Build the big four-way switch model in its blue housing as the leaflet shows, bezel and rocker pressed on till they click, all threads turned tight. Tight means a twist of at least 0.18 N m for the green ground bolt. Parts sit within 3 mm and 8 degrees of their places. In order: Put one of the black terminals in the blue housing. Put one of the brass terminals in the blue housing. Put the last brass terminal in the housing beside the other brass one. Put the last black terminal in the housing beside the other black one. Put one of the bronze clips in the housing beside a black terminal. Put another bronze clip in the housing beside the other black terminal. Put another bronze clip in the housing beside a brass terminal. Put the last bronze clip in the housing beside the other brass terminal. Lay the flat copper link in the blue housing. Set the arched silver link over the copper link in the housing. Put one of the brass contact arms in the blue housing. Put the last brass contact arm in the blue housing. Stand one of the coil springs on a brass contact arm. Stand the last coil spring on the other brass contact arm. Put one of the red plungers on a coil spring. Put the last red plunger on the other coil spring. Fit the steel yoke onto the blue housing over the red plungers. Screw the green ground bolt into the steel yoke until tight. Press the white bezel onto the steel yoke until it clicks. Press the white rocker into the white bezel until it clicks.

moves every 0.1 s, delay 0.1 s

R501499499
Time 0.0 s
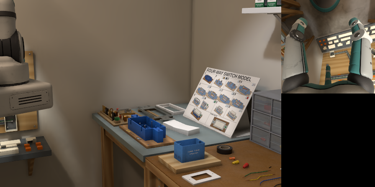C512 R352540626500600500431500573158t500410647i585472647m553573647r447573647l415472647e387433541

R507500500
R516501502500501500500
R529502505500504500500
R542504507500508500500
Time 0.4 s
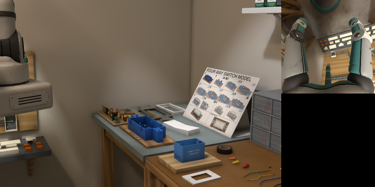C512 R357541627500600500432500574158t500410647i585472647m553573647r447573647l415472647e388432541

R550505507500513500500
R553506505500517500500
R554506503501519499500
R554505500501519499500
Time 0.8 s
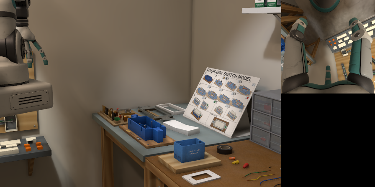C512 R378543630499600500449500586158t500410647i585472647m553573647r447573647l415472647e391432541

R553505496500519499500
R553505493500519499500
R553506491500519499500
R552506488500519499500
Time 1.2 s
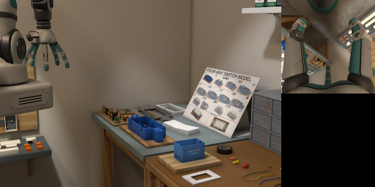C512 R404546628499600500479500598158t500410647i585472647m553573647r447573647l415472647e394432541

R551506485500519499500
R550505482500519499500
R549505478500519499500
R548505475500519499500
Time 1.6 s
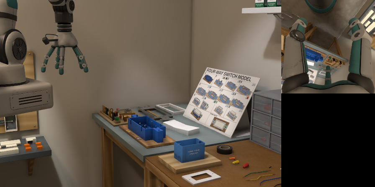C512 R423549623499600500504500600158t500410647i585472647m553573647r447573647l415472647e397432540

R547505473500518499500
R545506471500519499500
R543506468500519499500
R542506465500519499500
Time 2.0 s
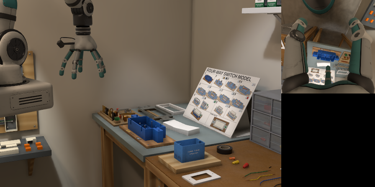C512 R443551611499600500532500595158t500410647i585472647m553573647r447573647l415472647e399432538

R540505463499519499500
R537506461499519499500
R534506459500517499500
R532506457500514499500
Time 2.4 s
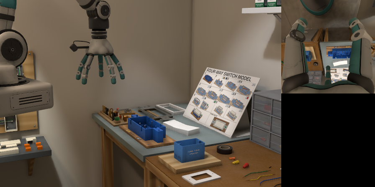C512 R460554595499600500557500582158t500410647i585472647m553573647r447573647l415472647e402432537

R526504463499509499500
R518503472499505499500
R510502484
R504500493
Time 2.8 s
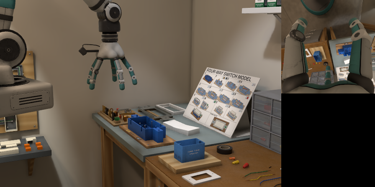C512 R470556581500600501567500575158t500410647i585472647m553573647r447573647l415472647e403432535

hold
hold
hold
hold
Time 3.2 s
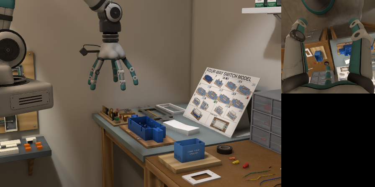C512 R471556581500600500566500575158t500410647i585472647m553573647r447573647l415472647e403432535

hold
hold
R500499498
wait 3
B502501501
B506504502
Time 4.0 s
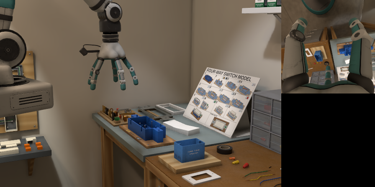C512 R471556581501600500566500575158t500410647i585472647m553573647r447573647l415472647e403432535

B512508505
B519513507
B525517509
B531521512
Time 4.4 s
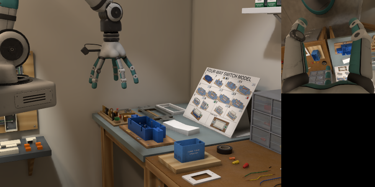C512 R471556589501600500565499576158t500410647i585472647m553573647r447573647l415472647e404432540

B536525514
B540528515
B544530517
B547532519
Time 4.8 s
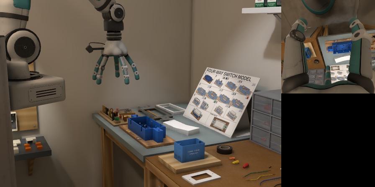C512 R472556612501600500562500579158t500410647i585472647m553573647r447573647l415472647e407432559

B550535519
B552536520
B554537521
B554538521
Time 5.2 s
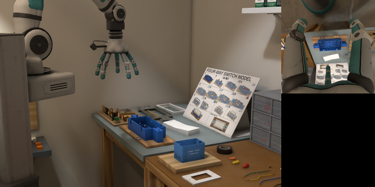C512 R471556644501600500557500582158t500410647i585472647m553573647r447573647l415472647e410432586

B554538521
B553536520
B551535520
B548534519
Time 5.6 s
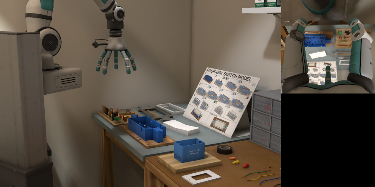C512 R469556677501600500552500586158t500410647i585472647m553573647r447573647l415472647e411432616

B546532518
B542529516
B538526514
B533522513
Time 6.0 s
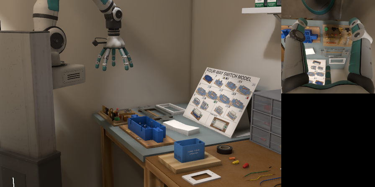C512 R465556705501600500547500588158t500410647i585472647m553573647r447573647l415472647e410432641

B528519511
B522515508
B516511506
B510506504
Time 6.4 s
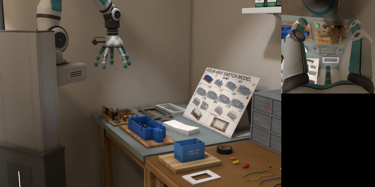C512 R462556720501600500545500589158t500410647i585472647m553573647r447573647l415472647e409432656

hold
hold
hold
hold
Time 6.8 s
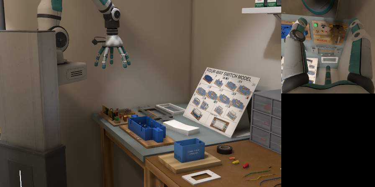C512 R462556722500600500544500590158t500410647i585472647m553573647r447573647l415472647e409432660

hold
hold
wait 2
R500500499
R500504499e500505500
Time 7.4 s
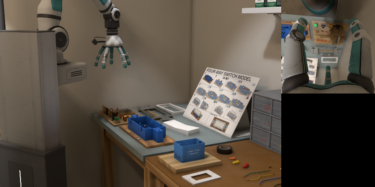C512 R462556722500600500544500590158t500410647i585472647m553573647r447573647l415472647e409432660

R500512499e500512500
R500519498e500519500
R501524499e502522502
R501525499e502522502
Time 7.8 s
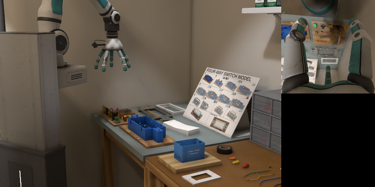C512 R462561722501600500544500590158t500410647i585472647m553573647r447573647l415472647e409437660

R500523499e501521501
R500520498e500520500
R500519499e500520500
R500519499e499520499
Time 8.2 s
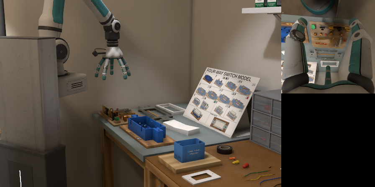C512 R462572722500600500544500590158t500410647i585472647m553573647r447573647l415472647e410446661

R500520499e500521500
R500517499e499520498
R500511499e497518496
hold
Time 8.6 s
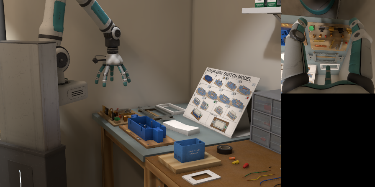C512 R462580722500600500544500590158t500410647i585472647m553573647r447573647l415472647e410455661

hold
R501500499
hold
hold
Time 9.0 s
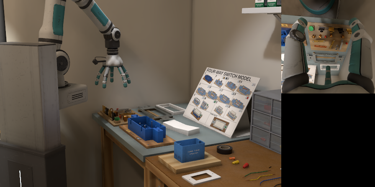C512 R462581722501600500544500590158t500410647i585472647m553573647r447573647l415472647e409457660

R497503502500499500500t500502500i498501500m499498500r501498500l502501500
R495506506500497500500t500506500i494502500m497495500r503495500l506502500
R494507509500487500500t500509500i492503500m495493500r505493500l508503500
R493508509500475500500t500510500i490503500m494492500r506492500l510503500
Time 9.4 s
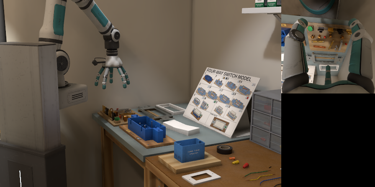C512 R461583724501600500542500591158t500413647i583473647m551570647r449570647l417473647e410458661

R493508508500466500500t500509500i490503500m494492500r506492500l510503500
R493508508500461500500t500507500i490503500m493491500r507491500l510503500
R493508509500459500500t500506500i490503500m494491500r506491500l510503500
R493508509500458500500t500505500i490503500m494491500r506491500l510503500
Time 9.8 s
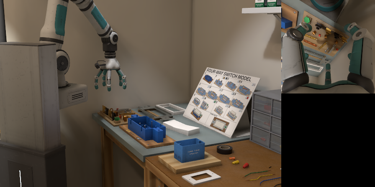C512 R458586728501600500497500600134t500425647i571477647m544560647r456560647l429477647e412458665

R494508508500458501500t500506500i490503500m494491500r506491500l510504500
R494508508500458501500t500507500i490504500m493491500r507491500l510504500
R493509509501456500500t500508500i489504500m493491500r507491500l511504500
R493510509501453500500t500509500i489504500m493491500r507491500l511503500
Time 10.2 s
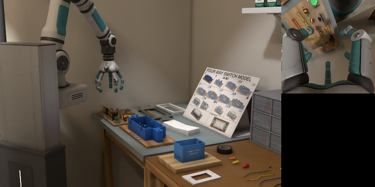C512 R455590732500600500438500578111t500432647i559481647m537550647r463550647l441481647e413459669

R494512508500451500500t500509500i489503500m493491500r507491500l511503500
R495514506500448500500t500509500i489503500m493491500r507491500l511503500
R496516504500447500500t500508500i489504500m493490500r507490500l511504500
R498518501500450500500t500509500i489504500m493490500r507490500l512504500
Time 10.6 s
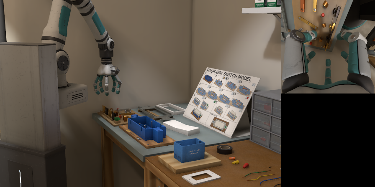C512 R452596736500600500401500516087t500443647i546485647m529539647r472539647l454485647e415461674

R500520499501464500500t500510500i488504500m493490500r507490500l512504500
R500520498501480500500t500511500i488504500m493490500r507490500l512504500
R500512498500492500500t500511499i488504499m493490499r507490499l512504499
R500503499t500511499i488504499m493490499r507490499l511504499
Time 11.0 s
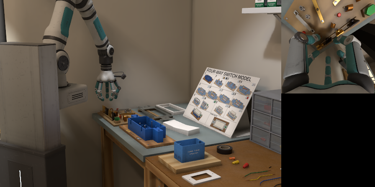C512 R451604737500600500407500462060t500454647i533489647m520528647r480528647l467489647e419464680

Rt500511500i494502500m496495500r504495500l506502500
R500499498501500500500t500512500i495501500m497496500r503496500l505501500
Rt500511500
Rt500503499i494502498m496495498r504495498l506502498
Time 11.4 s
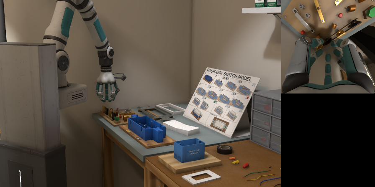C512 R451605737500600500408500460036t500470647i523492647m514519647r486519647l477492647e419464681

Rt500511494i482506490m489484490r511484490l518506490
R500500499t500502500i500501500m500500501r500500501l499500500
R500505499i504499502m503504502r497504502l495499502
R501512500t500498504l491497505
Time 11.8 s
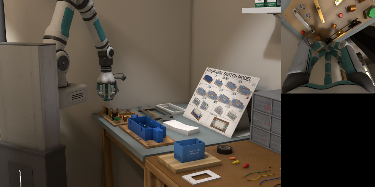C512 R451606737500600500408500460015t500479643i512496642m508510642r492510642l488496642e419464681

R501519500t500502499i497501499m498497498r502497498l504501499
R500523499t500512493i483505490m489486490r511486490l517506490
R500522499500500500500t500501500i502499501m501502501r499502501l498499501
R500518499m504506503r496506503l493498503
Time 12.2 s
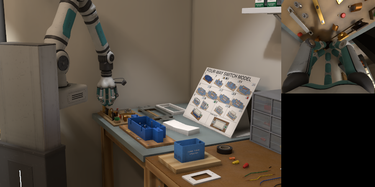C512 R451613737500600500408500460017t500480644i514496643m509512643r491512643l486495644e422467687

R500514498
R499516497m507511507r492511507
Rm509514509r491513509
R500514497m510517511r490517511
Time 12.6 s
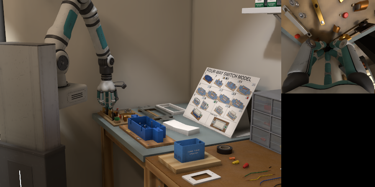C512 R451617737500600500408500460012t500478646i520493646m507507638r493507638l480493646e424469690

Rm511520513r488520513
Rm512523514r487522514
Rm514525514r485525514
Rm515526514r483526514
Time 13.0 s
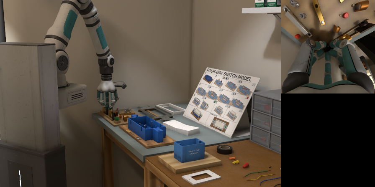C512 R451617737500600501408500460014t500478647i521493647m507509639r493509639l479493646e424469689

R499515497m517528513r482527513
R499512497m519529513r480529513
R498507496m520530513r479530513
R497502496m520529512r478529512
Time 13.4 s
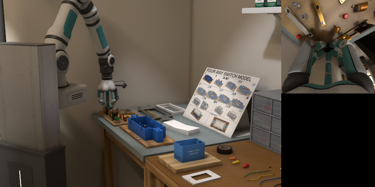C512 R452616738500600501408500460017t500478647i521493647m507512642r493512642l479493646e424469689

R496498495m519527510r479527510
R499489499m498495498r503494497
R500486498m489482494r512482494
R501491498m488481493r513480493
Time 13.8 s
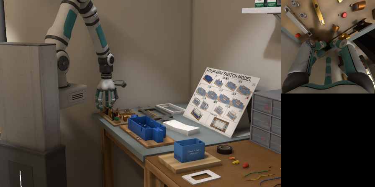C512 R451614737500600500408500460060t500478647i521493647m526538654r473538654l479493646e422468687

Rm493488495
hold
hold
R499506499
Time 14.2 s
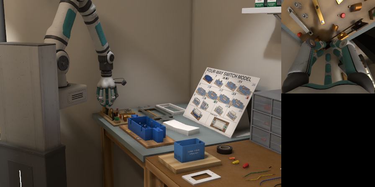C512 R451612737500600500408500460030t500478647i521493647m514519647r486519647l479493646e422467686

R499512498
R500514498
R500514498
R500512499
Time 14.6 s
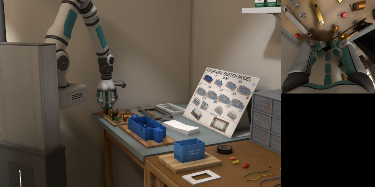C512 R451616737500600500408500460029t500477647i521493647m514518647r486519647l479493646e423468689

R500509499
R500505499
hold
hold
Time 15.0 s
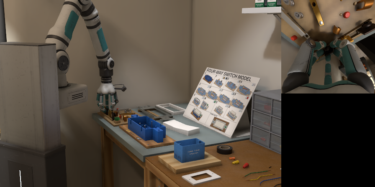C512 R451621737500600500408500460029t500477647i521493647m514518647r486519647l479493646e425470692

hold
Rt500503500i497501500m497497500r503496500l503501500
Rt500505500i495502500m496496500r504495500l504501500
Rt500505500m496496500l505501500
Rt500505500i495502500m497495500r504495499l505501500
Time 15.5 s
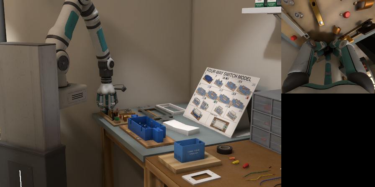C512 R451621737500600500408500460024t500480647i519494647m512516647r488516647l481494647e425470692

Rt500505500i495502500m497495500r504495500l505502500
Rt500501500i497501500m497495500r504495500l505502500
Rt500502499i497501498m498497498r501497498l502501499
Rt500506497i491503495m495493495r504493495l507502496
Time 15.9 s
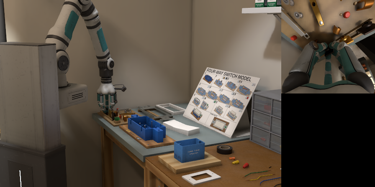C512 R451621737500600500408500460016t500483648i516495648m509513648r491513648l485495648e425470692

Rt500511494i486505491m492489491r507489491l512504491
Rt500512493i484505490m491487490r509487490l515505490
R501493499m493487491r508487491
R500484499l514504492
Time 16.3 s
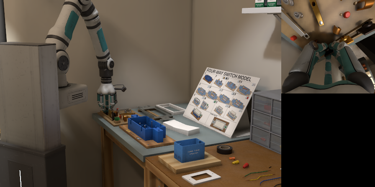C512 R451621737500600500408500460013t500484647i515496646m507512646r493512646l486495646e425471692

R503476492500503500500m494487492r507487492
R509469481500508500500
R515473468501519500500
R520485458501533500500
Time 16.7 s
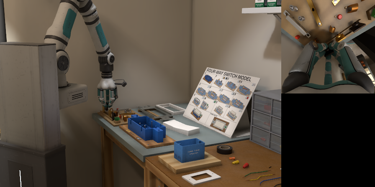C512 R453611734500600500406500465012t500484646i514495646m507512646r493512646l486495646e422466683

R523494452500542499500
R523496451500546499500
R523496451500547499500
R523496451501548499500m495487492r506487492
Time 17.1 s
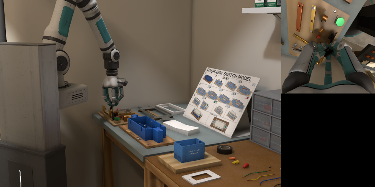C512 R462607715501600501402501522012t500484646i514495646m507512646r493512646l486495646e421461671

R523496451501548499500
R523496451501548500500
R523497451501547500500
R523496451501547499500
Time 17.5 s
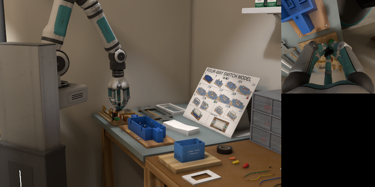C512 R473605691502600503448499586012t500484646i514495646m507512646r493511646l486495646e421459660

R523496451501548499500
R523496451501548500500m496487493r505487492
R524496451501547500500
R524497451501547500500
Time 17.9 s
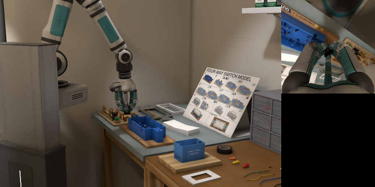C512 R482604673504600503508497600012t500484646i514495646m507511646r492511646l486495646e421459656

R523497451502548500500
R523497451502548500500
R523496452502543500500
R523496452501534500500
